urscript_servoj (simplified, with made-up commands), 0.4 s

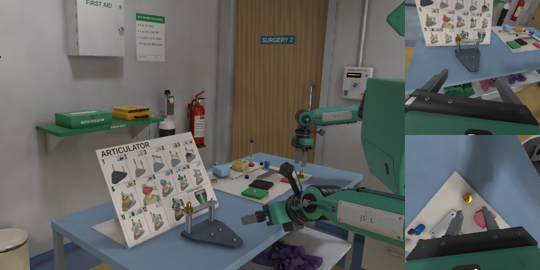R joints 103 121 -115 124 -103 82 -18, 258 -589 84, 1 0 -100, -39 92 0, 45. L joints 47 78 -70 135 60 -20 8, 465 192 156, 50 -71 -50, -82 -57 -1, 110. Torso joints 696. Base. Camera 538 1056 540, 10 -97 -21, -99 -11 3
right: servoj([1.7991, 2.1063, -2.0022, 2.1566, -1.7950, 1.4351, -0.3117])
right: rq_move(151)
left: servoj([0.8166, 1.3572, -1.2273, 2.3581, 1.0478, -0.3531, 0.1386])
left: rq_move(0)
set_torso([0.696])
set_base([0.000, 0.000, 0.0000])

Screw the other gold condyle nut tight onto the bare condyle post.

right: servoj([1.7846, 2.1330, -2.0148, 2.1168, -1.8097, 1.4072, -0.4424])
left: servoj([0.8170, 1.3572, -1.2270, 2.3582, 1.0479, -0.3539, 0.1390])
set_base([0.000, 0.000, 0.0001])
